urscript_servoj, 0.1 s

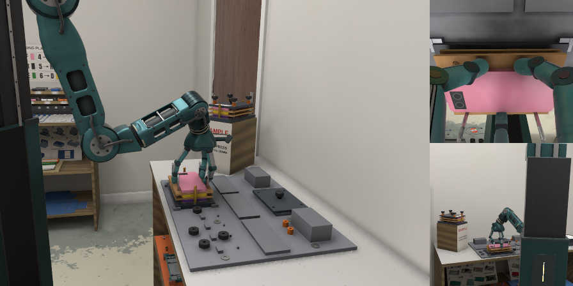R joints -35 8 108 29 -88 136, 361 261 69, 0 0 -100, -9 -100 0, 70, tips 0 -26 152, 23 13 153, -67 39 154. Torso joints 715. Base. Camera 567 -718 425, -16 96 -24, 98 17 3
servoj([-0.6075, 0.1413, 1.8824, 0.5148, -1.5334, 2.3776])
rq_move(135)
set_thumb([0.000, -0.026, 0.152])
set_index([0.023, 0.013, 0.153])
set_middle([-0.067, 0.039, 0.154])
set_torso([0.715])
set_base([0.000, 0.000, 0.0000])

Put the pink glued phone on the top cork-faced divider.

servoj([-0.6077, 0.1528, 1.9086, 0.5145, -1.5668, 2.3970])
rq_move(126)
set_thumb([0.000, -0.030, 0.152])
set_index([0.025, 0.014, 0.153])
set_middle([-0.068, 0.040, 0.154])
set_base([0.000, 0.000, -0.0001])
